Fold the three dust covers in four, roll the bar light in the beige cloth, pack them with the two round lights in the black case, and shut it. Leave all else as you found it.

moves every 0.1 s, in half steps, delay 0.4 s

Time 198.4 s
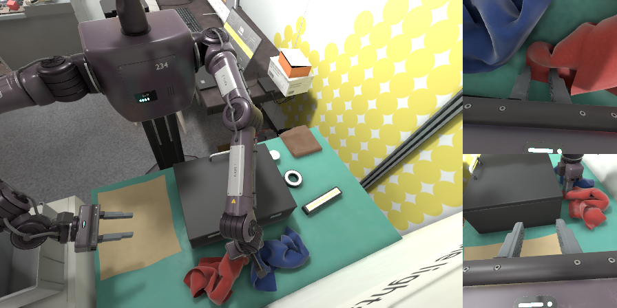C555 R439667304588542522525500403046e328607344 L520713296499600503407500463025e515615364

hold
L499504507499500501494
hold
L499502507501500501495
L499502507
L499502507500502500495
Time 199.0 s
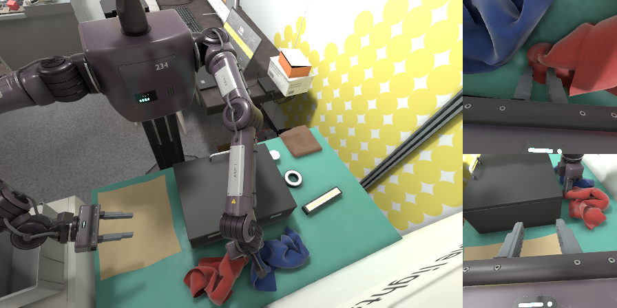C555 R439667304588542522525500403046e328607344 L520713296499600503407500463018e515615364

hold
hold
hold
hold
hold
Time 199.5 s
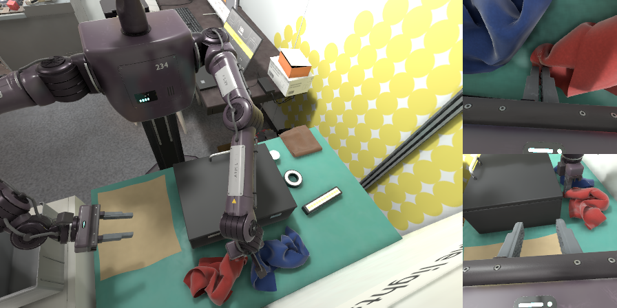C555 R439667304588542522525500403046e328607344 L520713296499600503407500464002e515615364

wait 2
L500486506
L499472504
L499454501497498500500
L496442502
L497434500499500499500
L494434500497502497500
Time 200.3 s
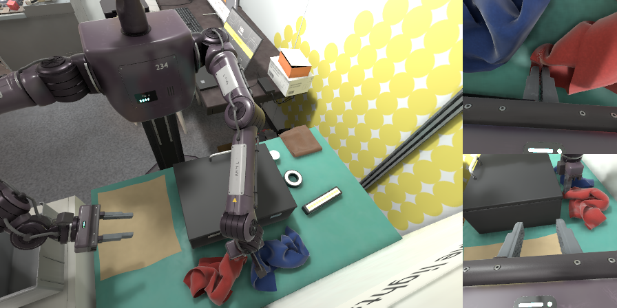C555 R439667304588542522525500403046e327607344 L520711296499600503407500464002e516614364

L496436499496504499500
L494436497494508497500
L491436495493514496500
L490436493490520496500e507456510
L490438493489522495500e506454511
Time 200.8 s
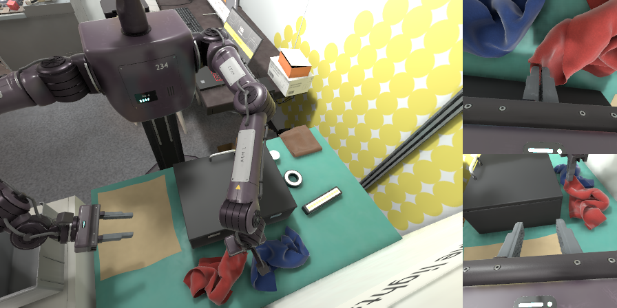C555 R439667304588542522525500403046e327607344 L519695295500600500407500464002e521603366

L488440492489522495500
L490450493493518496500
L493464496494514497500
L496482499
hold
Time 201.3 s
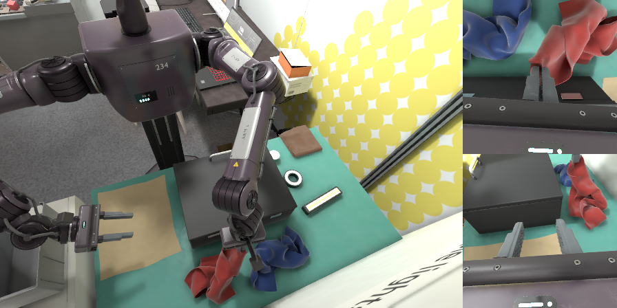C555 R439667304588542522525500403046e327607344 L516678292504600491402502480002e525591370

hold
hold
hold
hold
R500492503e503492494 L502492504e493496496
R500480503e503480494 L502482504e493484496
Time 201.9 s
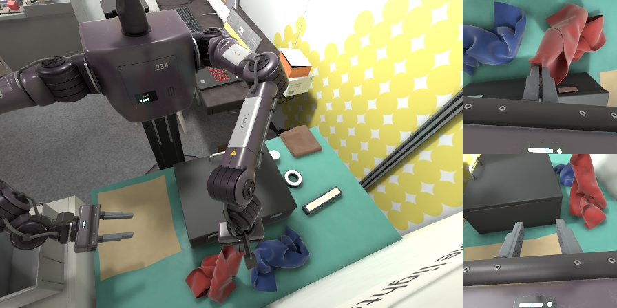C555 R439667304588542522525500403046e327607344 L515672290504599488401503488002e526586371

R502468504e504470493 L500470503e494474495
R502460504e504460493 L499458504e494464495
R500452503e503456494 L502450504e493458496
R501444501e503458497 L502446504e493458496
R500452503e503458497 L502452504e493462496
R500460503e503460494 L502458504e493464496
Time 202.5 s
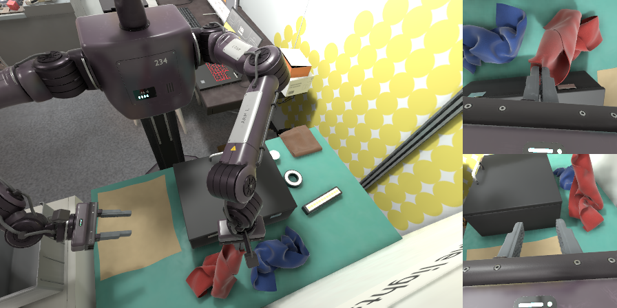C555 R439662304588542522525500403046e327603344 L515667290504599488401503488002e526582371

R500462503e503464494 L500464503e494468495
R502462504e504460493 L500462503e494466495
R502456504e504456493 L502456504e494462495
R500452503e504456493 L500454506e493460496
R499458504e503458494 L500458506e493462496
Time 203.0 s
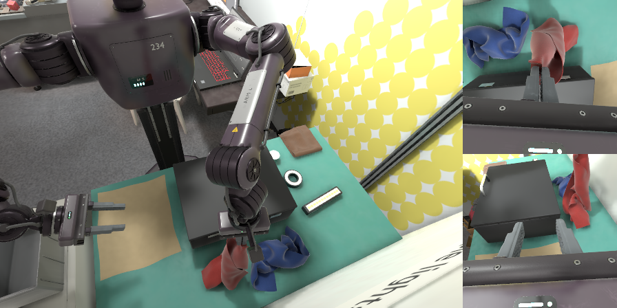C555 R439649304588542522525500403046e327592345 L515654290505599487401503488002e526569372

R500460503e504460493 L502460504e493466496
R503462503e504462493 L500462503e494468495
R503458503e504462493 L500460503e494466495
R500458503e504458493 L502458504e494462495
R500458503e504456493 L502458504e493462496
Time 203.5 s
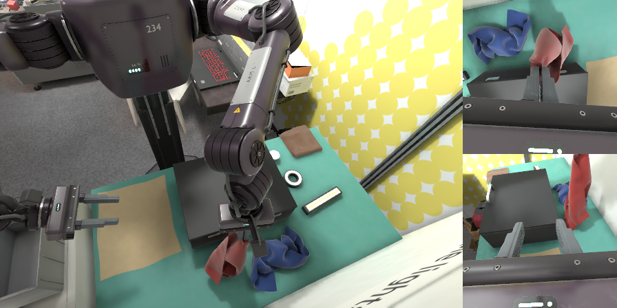C555 R438638304588542522525500403046e327580345 L515642290505599488401503488002e526558372

R502464504e505460491 L500464506e494466495
R502474504e507466490 L500476506e494476495
L502490504
hold
R500498503
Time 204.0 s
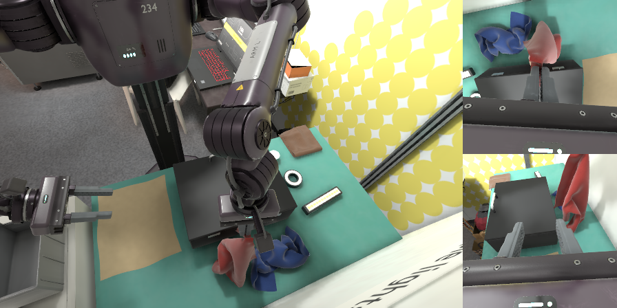C555 R439627304588542522525500403046e327569345 L515631290505599488401503488002e526547371

hold
hold
hold
hold
hold
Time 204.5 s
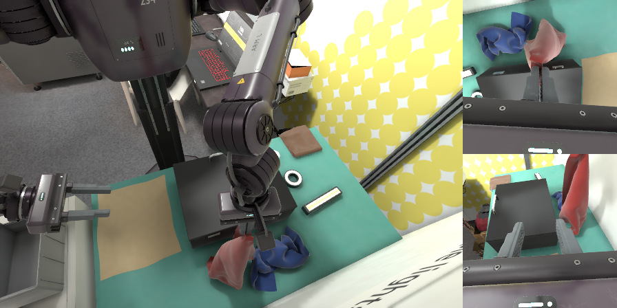C555 R439625304588542522525500403046e327565344 L515630290505599488401503488002e526543371

hold
R503498503500498500500 L502484504497506497500
R504498504501498499500 L502470504497514494500
R507500504500496497500 L502454504496520493500
R509500503500494497500 L502444504494524492500
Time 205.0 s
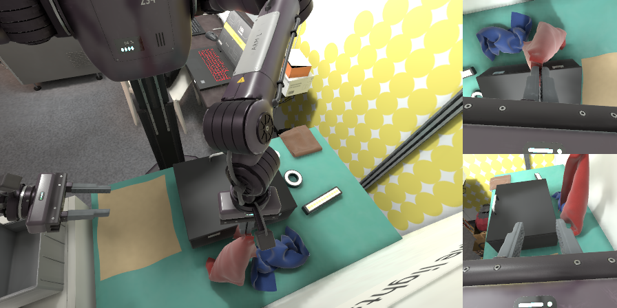C555 R439625304588542522525500403046e327565344 L515629290505599488401503488002e526543371

R511500502501494496500 L504440504493526490500
R513500504501496496500 L504442504494528489500
R514500505501496496500 L506442505495528490500
R516500504501494496500 L504442507494526492500e496462519
R516502504500494497500 L504444507493526490500
